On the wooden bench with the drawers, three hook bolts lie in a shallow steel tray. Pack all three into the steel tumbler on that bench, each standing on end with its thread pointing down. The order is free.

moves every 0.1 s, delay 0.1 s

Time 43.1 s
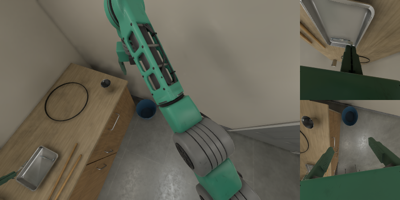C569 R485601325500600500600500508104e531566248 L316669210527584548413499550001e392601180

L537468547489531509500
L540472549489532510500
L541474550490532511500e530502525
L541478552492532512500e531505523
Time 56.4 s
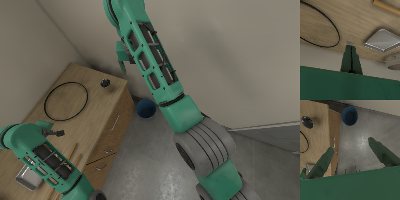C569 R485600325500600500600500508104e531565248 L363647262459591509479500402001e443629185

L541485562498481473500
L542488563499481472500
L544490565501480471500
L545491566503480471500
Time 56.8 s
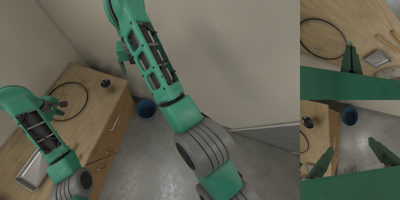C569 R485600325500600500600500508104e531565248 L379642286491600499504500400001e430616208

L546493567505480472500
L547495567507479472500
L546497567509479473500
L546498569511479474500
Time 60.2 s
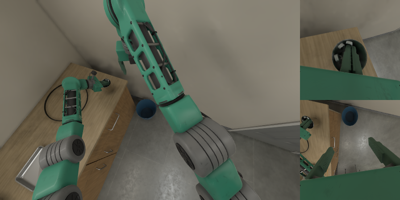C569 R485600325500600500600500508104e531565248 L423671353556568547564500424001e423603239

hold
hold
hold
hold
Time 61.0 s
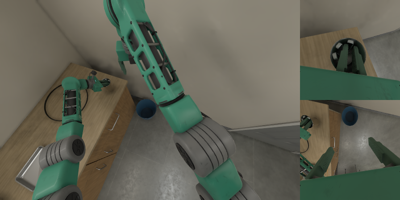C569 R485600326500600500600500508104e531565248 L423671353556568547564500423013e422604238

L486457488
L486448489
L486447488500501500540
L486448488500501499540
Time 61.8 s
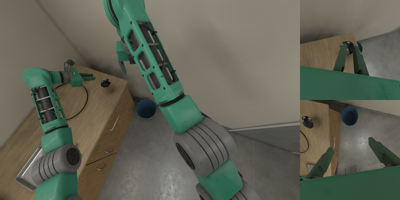C569 R485600325500600500600500508104e531565248 L412637344555568548565501424024e421603230

L498494499500501499540e498498501
L499499500500500500540e499499500
L500501500500500500540e500500499
L501500500500500500540e500500499
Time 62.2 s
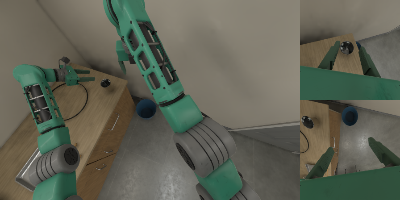C569 R485600326500600500600500508104e531565248 L411633343556568547564500423060e420602230

L501500500500500500535e500500500
L500500500e500500500
L500500500500500500500e500500500
Le499500500
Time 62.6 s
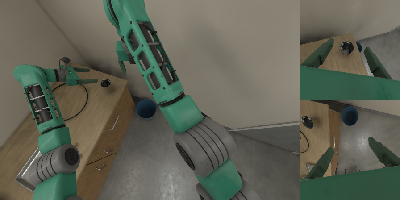C569 R485600325500600500600500508104e531565248 L412633343556568547564500424096e420602230

hold
hold
hold
hold
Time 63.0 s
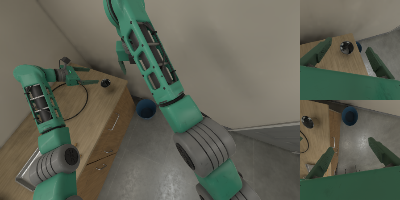C569 R485600325500600500600500508104e531565248 L412633343556568547564500423104e420602230

hold
hold
hold
hold
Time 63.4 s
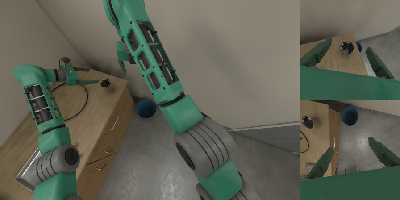C569 R485600325500600500600500508104e531565248 L412633343556568547564500423104e420602230

done
